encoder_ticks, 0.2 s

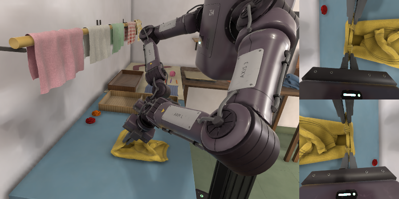R joints 69 34 -123 118 -21 -64 56, 381 -59 80, 57 12 -81, 82 -15 56, 3. L joints 36 49 -86 116 -12 -49 0, 400 50 82, 49 -31 -81, -82 15 -55, 5. Torso joints 825. Base. Camera 362 688 547, -6 -91 -40, -100 4 6
2837,2436,646,3385,1813,1315,2686,3,2457,2603,1071,3369,1908,1494,2051,5,825,0,0,2048

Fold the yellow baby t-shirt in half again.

2853,2402,584,3399,1884,1267,2679,0,2445,2626,1012,3393,2046,1497,1957,7,825,0,0,2048
